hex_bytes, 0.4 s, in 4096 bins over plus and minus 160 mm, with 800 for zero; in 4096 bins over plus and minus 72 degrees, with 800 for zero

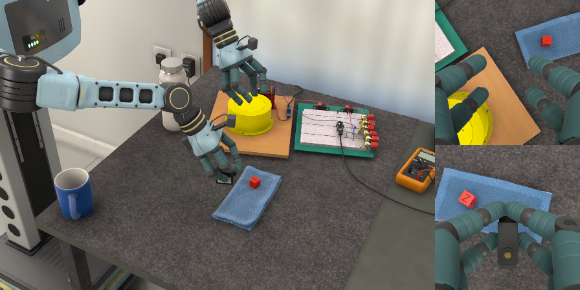R 30 769 928, 57 82 -11, -19 0 -98, 0, tips 19 -9 128, 19 5 127, -19 16 131, -19 -15 131. L 82 685 1122, 42 81 -41, -70 0 -71, 38, tips 19 27 131, 19 -27 131, -19 -28 131, -19 27 131. Camera 1627, 0 60 80, 100 0 0

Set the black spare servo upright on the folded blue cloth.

7B4848A577E7801825EFD8007B082180087983280087A83E80078683E7FF8057FF800800800A9C800800800800800800800800800800800800
